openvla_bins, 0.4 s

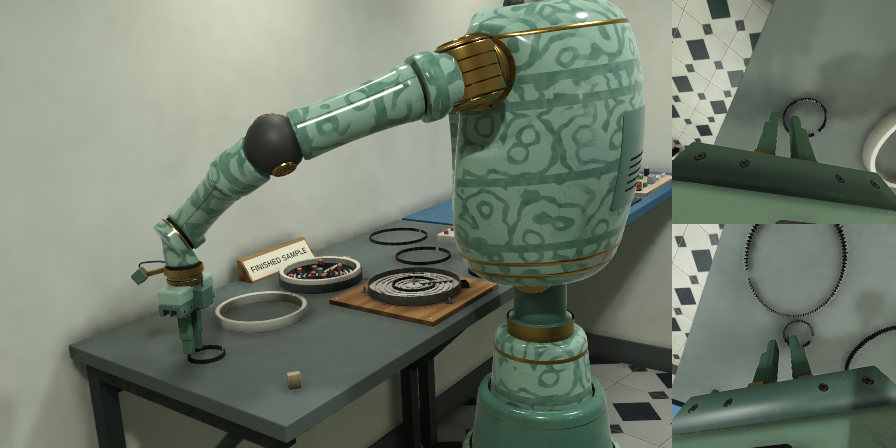R 393 55 1845, 8 97 24, -99 11 -10, 17. L -260 219 1357, 6 97 24, 37 -25 89, 16. Base. Camera 551, -7 -97 -23

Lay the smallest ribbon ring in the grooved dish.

128 135 130 128 127 128 39 128 128 128 128 128 128 38 128 128 128
